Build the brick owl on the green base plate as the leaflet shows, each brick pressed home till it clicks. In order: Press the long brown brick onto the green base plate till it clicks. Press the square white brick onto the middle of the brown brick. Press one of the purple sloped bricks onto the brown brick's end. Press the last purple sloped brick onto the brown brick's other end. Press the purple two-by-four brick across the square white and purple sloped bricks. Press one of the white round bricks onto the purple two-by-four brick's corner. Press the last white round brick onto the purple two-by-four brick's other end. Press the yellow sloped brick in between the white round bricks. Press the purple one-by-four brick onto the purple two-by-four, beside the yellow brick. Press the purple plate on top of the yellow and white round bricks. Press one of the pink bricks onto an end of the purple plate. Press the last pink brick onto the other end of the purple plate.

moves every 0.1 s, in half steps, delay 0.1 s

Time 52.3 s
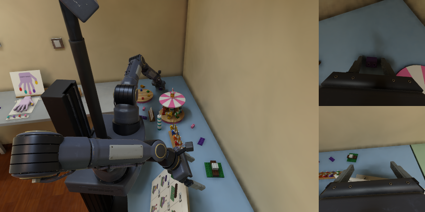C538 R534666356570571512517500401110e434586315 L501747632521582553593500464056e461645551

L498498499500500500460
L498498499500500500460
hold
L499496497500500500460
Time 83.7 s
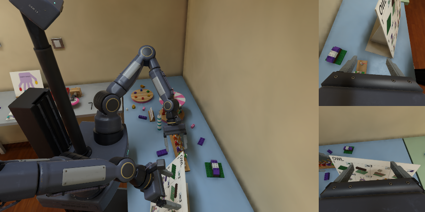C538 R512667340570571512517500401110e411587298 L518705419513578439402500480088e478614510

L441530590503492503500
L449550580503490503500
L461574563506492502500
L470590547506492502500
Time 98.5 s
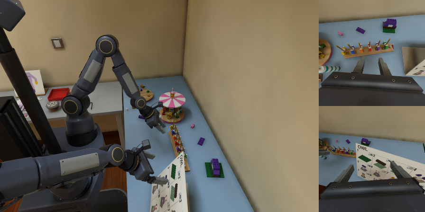C538 R498667362564571529541500409110e412587296 L505702452559581496493500400040e439585470

L457520475498538496500
L460518474498538496500
L458518473498538496500
L455520474498540496500
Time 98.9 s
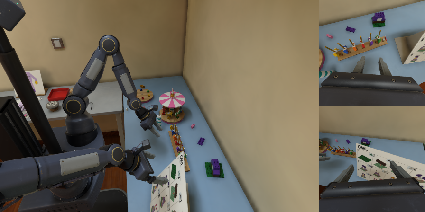C538 R498667362564571529541500409110e412587296 L498706447558579481469500405040e438590483

L455520474498540496500
L457520475499540497500
L455520474498538499500
L457520475497538498500
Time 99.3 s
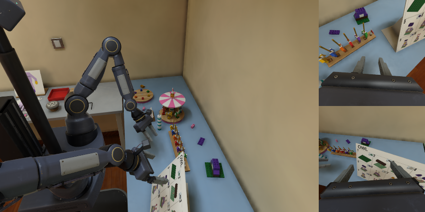C538 R498667362564571529541500409110e412587296 L489711441552578465443500418040e436598495

L456520476497538498500
L456520476497538498500
L454520475497540498500
L454522475497540498500
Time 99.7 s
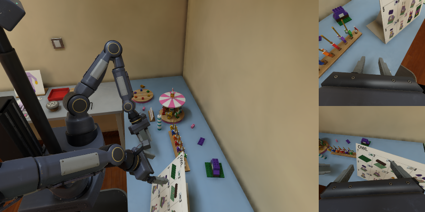C538 R498667362564571529541500409110e412587296 L480715436541577450423500436040e434607506

L454522475497538498500
L454522475497538498500
L455524478496538500500
L455526478497538501500
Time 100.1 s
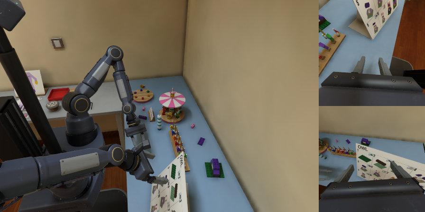C538 R498667362564571529541500409110e412587296 L470720431527575439408500460040e433618514

L456528479497538501500e500562526
L458528480496540500500
L462534485496540500500
L468538487497536501500
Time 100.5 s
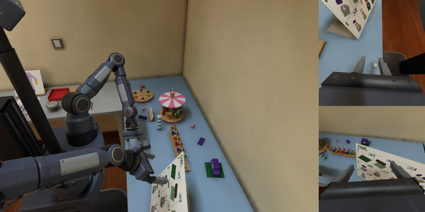C538 R498667362564571529541500409110e412587296 L462726427509573432401500487040e432631520

L482542491500522500500
L492542497500510500500
L497528501
hold
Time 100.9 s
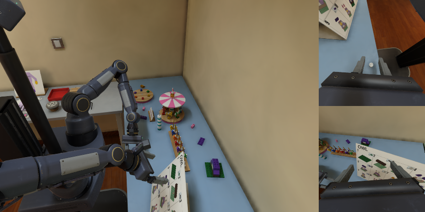C538 R498667362564571529541500409110e412587296 L458734425496572431400500505040e435643521

hold
hold
hold
hold
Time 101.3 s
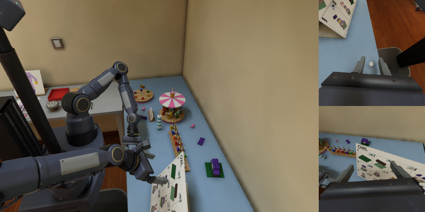C538 R498667362564571529541500409110e412587296 L458736425496572431400500505040e435644521

hold
L498514499
L498530499
L498538499
L498536499
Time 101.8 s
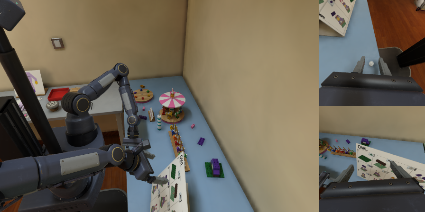C538 R498667362564571529541500409110e412587296 L458740425496572431400500505040e436646521

L500528500501498498500
L497518501
L499510502
hold
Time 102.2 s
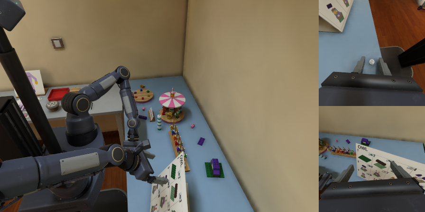C538 R498667362564571529541500409110e412587296 L458745425497572431400500504040e437651520

L498500499
L498498499500500500460
hold
hold
hold
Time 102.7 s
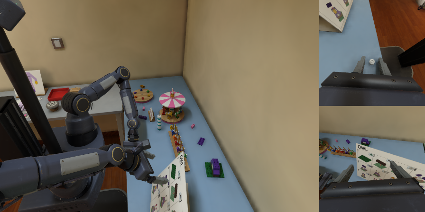C538 R498667362564571529541500409110e412587296 L458746425497572431400500504032e438651520

hold
hold
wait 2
L498468499
L501434498500498500500e487448506
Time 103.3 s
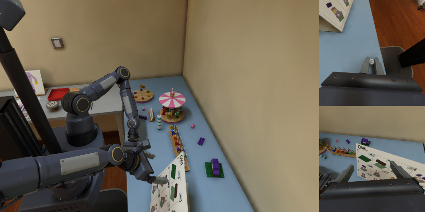C538 R498667362564571529541500409110e412587296 L458746425497572431400500504015e438651520

L514408497500488500500
L531400496500478500500
L555404492500474500500
L577416488498472499500
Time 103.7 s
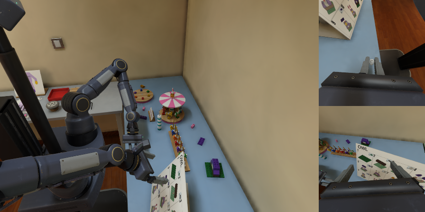C538 R498667362564571529541500409110e412586296 L461729425503572431400500496015e435636520

L595436485498474499500
L605450484498474499500e527470470
L612462481500472500500e537478464
L615472484500472500500e544482457
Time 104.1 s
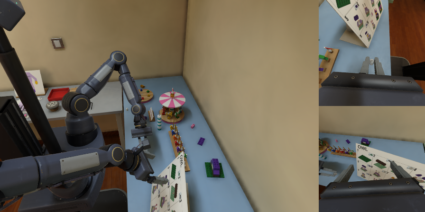C538 R498667362564571529541500409110e412586296 L480715422516572433403500477015e438624514

L615480484500472500500
L617488485499472497500
L617492485499472497500
L616496486501474498500
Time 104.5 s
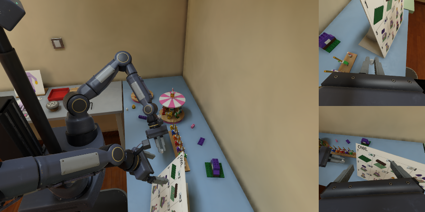C538 R498667362564571529541500409110e412587296 L505710418529572437409499458015e448621504

L614498485501474498500
L617500485501472498500
L614504485500472500500e547512430
L615504488500472500500e547520428
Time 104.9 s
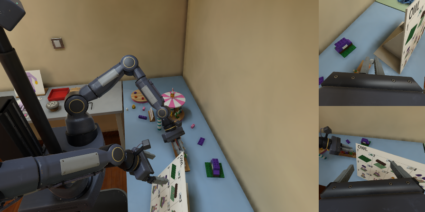C538 R498667362564571529541500409110e412587296 L529710415540572443419500442015e459621490

L616508489501472498500e545526422
L615510488501472498500e544532417
L613516487501472498500e544546414
L610524488501472498500e540560412
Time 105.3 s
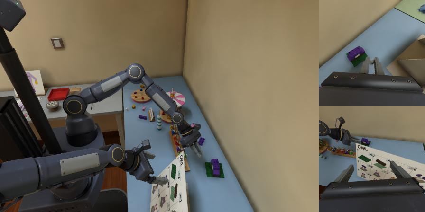C538 R498667362564571529541500409110e412587296 L554712412550572452432499427015e468627475

L589538491501476498500
L565548494501480498500
L535552501500486500500
L512550503
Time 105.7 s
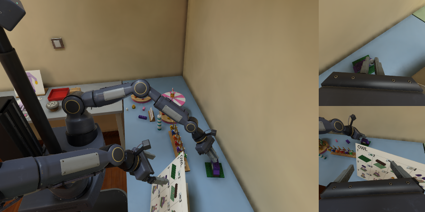C538 R498667362564571529541500409110e412586296 L573718409558572462445500416015e475640459

L500536504
L496522502
L496512502
hold
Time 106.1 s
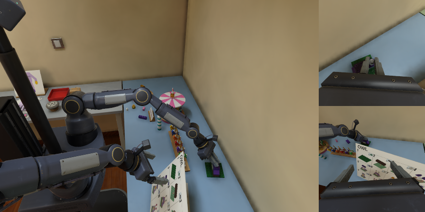C538 R498667362564571529541500409110e412586296 L575726409559572463448499415015e476647456

hold
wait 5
L496502502
L494506501503502499500
L494506501
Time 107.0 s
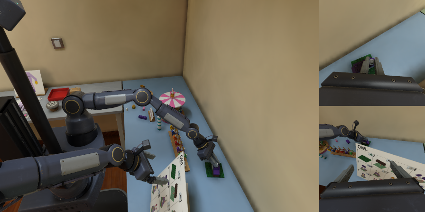C538 R498667362564571529541500409110e412586296 L575727409559572463448500415015e476648456

L497502501500500500500
L499502502
L497504501
L497504501
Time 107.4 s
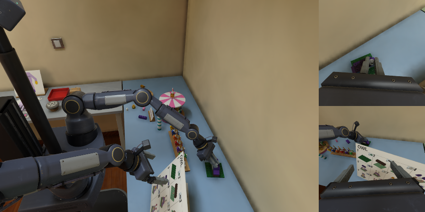C538 R498667362564571529541500409110e412586296 L575729409559572464447500415015e476649456

L497506501
L497508501
L496510500
hold
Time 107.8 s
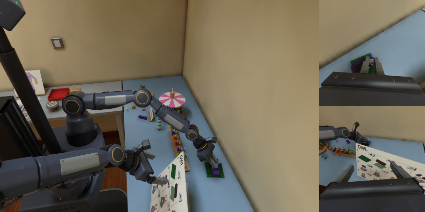C538 R498667362564571529541500409110e412586296 L575730409559572464447500415015e476649455

hold
L497504501
L497500501502500501514
hold
hold
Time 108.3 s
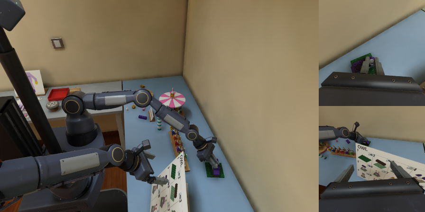C538 R498667362564571529541500409110e412586296 L575730409559572464448501415015e476649455

hold
hold
hold
hold
hold
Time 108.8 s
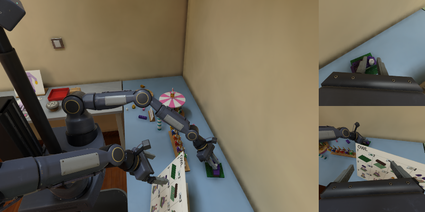C538 R498667362564571529541500409110e412587296 L575730409559572464448501415029e476649455

hold
hold
hold
L498498503
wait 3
L497466501
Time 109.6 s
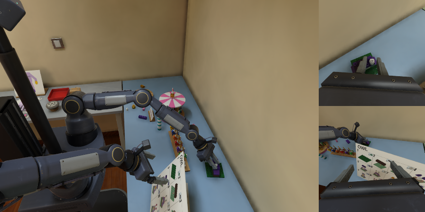C538 R498667362564571529541500409110e412586296 L575730410559572464448501415029e476649455

L495434504
L491406513498498499500
L484402525498494499512
L472402547500494500500
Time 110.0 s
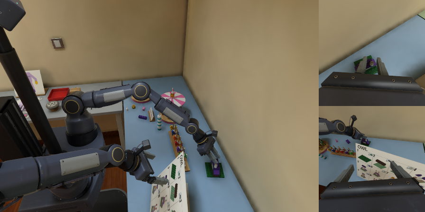C538 R498667362564571529541500409110e412586296 L574716411560572464449500414029e475639457

L460420567500494500500
L450436585500492500500
L447454590500492500500
L442466598500494500500
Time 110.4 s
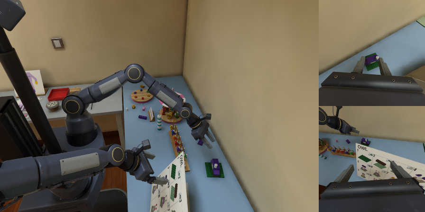C538 R498667362564571529541500409110e412586296 L566701425562572468453501412041e468619466

L441476600498494499500
L440484601498494499500
L441490600500494500500
L440494601500492500500
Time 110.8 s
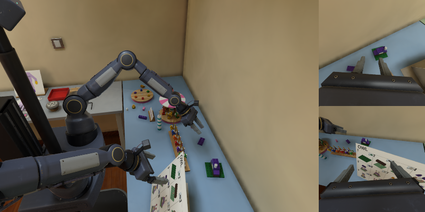C538 R498667362564571529541500409110e412586296 L554696446564571470458501409041e457609481

L440496597500492500500
L438498600500494500500
L437500595500494500500
L433500597500494500500
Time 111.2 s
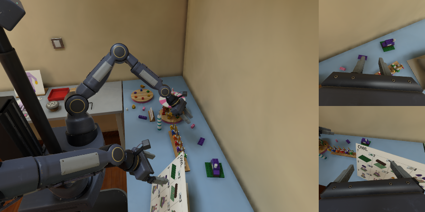C538 R498667362564571529541500409110e412586296 L541696467565571474462501407041e445606496

L429498592500494500500
L428498589500494500500
L424500589498492499500
L422500585498492499500
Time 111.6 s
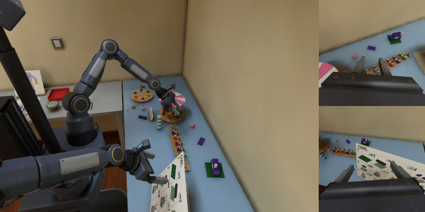C538 R498667362564571529541500409110e412586296 L527696486567571477467501406041e429606509

L420500584500492500500e406512547
L418498580500494500500e403514540
L413500580500494500500
L411498576498492499500
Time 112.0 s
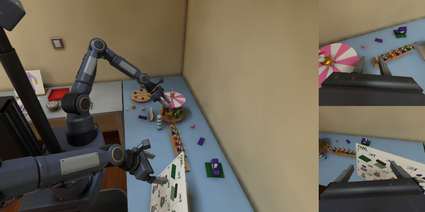C538 R498667362564571529541500409110e412587296 L510696503568571480472500404041e410608518

L409498575500492500500
L406498573500492500500
L406500568500494500500
L407500564498494499500
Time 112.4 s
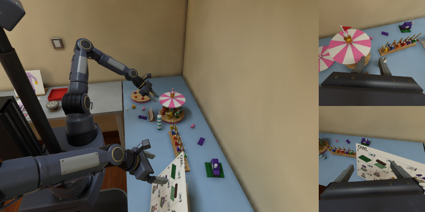C538 R498667362564571529541500409110e412587296 L491695518569570484477500403041e389609521

L402500563498492499500e400520493
L403502559500492500500
L403508559501494498500
L403512559501494498500
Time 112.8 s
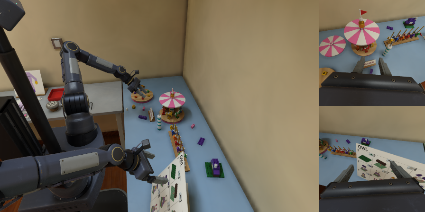C538 R498666362564571529541500409110e412587296 L471696532570570487482500402041e369612520

L403520559500494500500
L407528556500492500500
L410540554498492499500e438546489
L415556550498492499500e445558493
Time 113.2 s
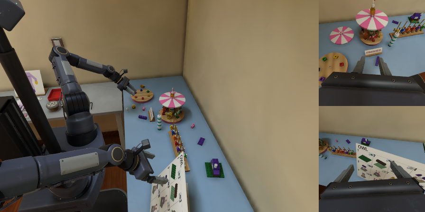C538 R498666362564571529541500409110e412587296 L452701544571569491487501401041e354617516

L424570548500494500500e456564498
L440584538500494500500e469570504
L457592527500494500500e478574508
L471594515500492500500e489570510
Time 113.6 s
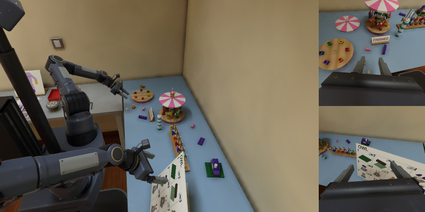C538 R498666362564571529541500409110e412587296 L437716553572569494492500400041e344631515

L485586509502494501500e495562508
L496568502e502556511
Re501496503 L500552500
L498530499
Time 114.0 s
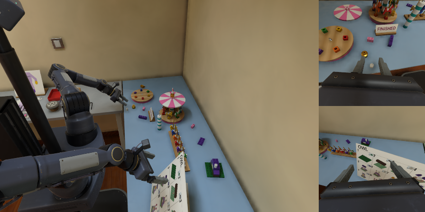C538 R498666362565571529541500409110e412587296 L434733555573569496495500400041e343645517

hold
hold
hold
hold
hold
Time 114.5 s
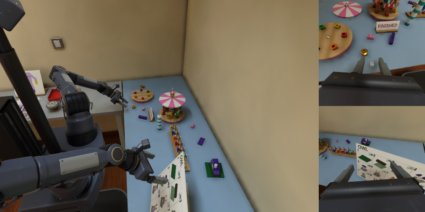C538 R498666362564571529541500409110e412587296 L434736555572569496495500400041e343648518

L502498497
hold
hold
L499500497
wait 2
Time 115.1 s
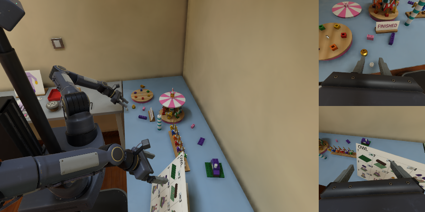C538 R498666362564571529541500409110e412587296 L435736555572569496495500400041e343648518

L500498500
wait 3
L501514498
L502530497
L502538497
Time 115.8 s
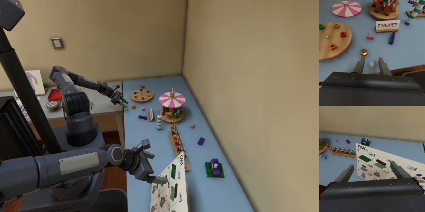C538 R498666362564571529541500409110e412587296 L435738555572569496495500400041e343649518

L501534498500498500500
L499528497
L499520497
hold
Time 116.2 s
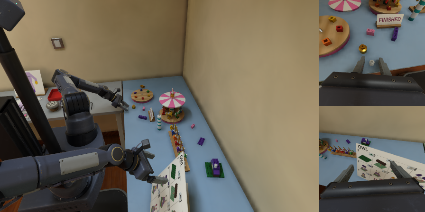C538 R498666362564571529541500409110e412587296 L435745554572569497495500400041e344655519

L500502500
hold
L501498498500500500460
L499498497
hold
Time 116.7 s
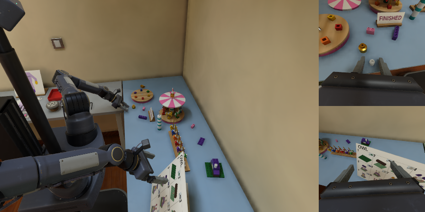C538 R498666362564571529541500409110e412587296 L435746554572569497495500400041e345656519

hold
hold
hold
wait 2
L500468500
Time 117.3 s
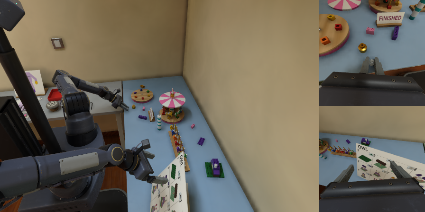C538 R498666362564571529541500409110e412587296 L435746554572569497495500400015e344656519

L501434498
L503408492
L508396484e493418486
L519396470e495416482
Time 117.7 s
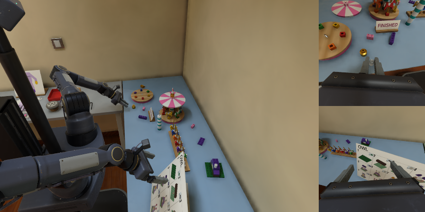C538 R498666362565571529541500409110e412587296 L435734554572569497496500400015e344646518

L529402455
L540414438
L545430427
L551446416
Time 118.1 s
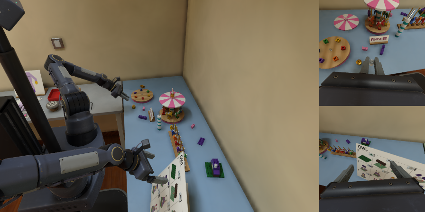C538 R498666362565571529541500409110e412586297 L441714545572569497496501400015e344627514

L556458410
L558470406
L558480406
L561488406
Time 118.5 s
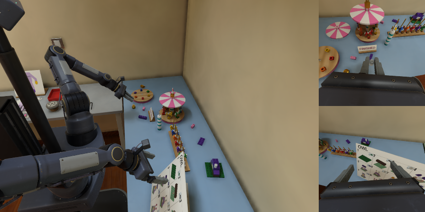C538 R498666362565571529541500409110e412586297 L452705527572569497496501400015e352614513

L561494406
L563496402
L563498405e608474517
L567498407e620478513
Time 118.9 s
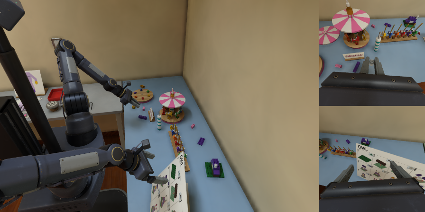C538 R498666362565571529541500409110e412586297 L465704507572569497496500400015e368608517

L567498410
L572498411500498500500
L574498414
L576498416
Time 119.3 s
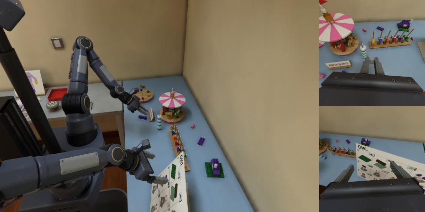C538 R498666362564571529541500409110e412587296 L480704488572569498496500400015e393605519

L579498418
L582498420
L584498421
L586496425
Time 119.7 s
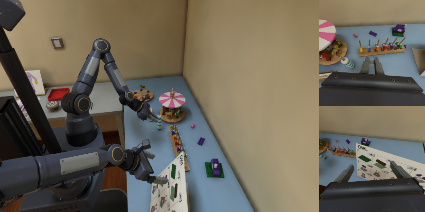C538 R498667362564571529541500409110e412587296 L497704472572569498497500400015e419608516

L587496428
L589496431
L590498437
L596498440
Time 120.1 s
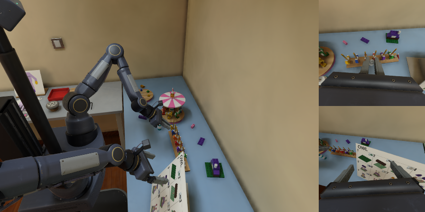C538 R498667362564571529541500409110e412587296 L515704457572569498497500400015e439612506

L594498442
L597498441
L598500444
L597502446
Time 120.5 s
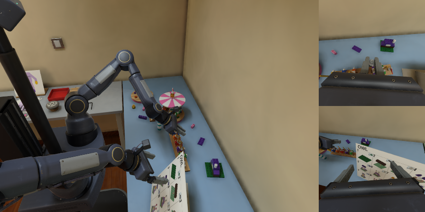C538 R498667362564571529541500409110e412587296 L536704444572569498497500400015e454616494

L596506447
L596512447
L596520450
L593530451
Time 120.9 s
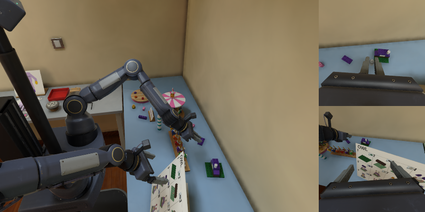C538 R498667362564571529541500409110e412587296 L556706433572569498497500400015e465623479

L584542454
L563558469
L541566481
L518562495
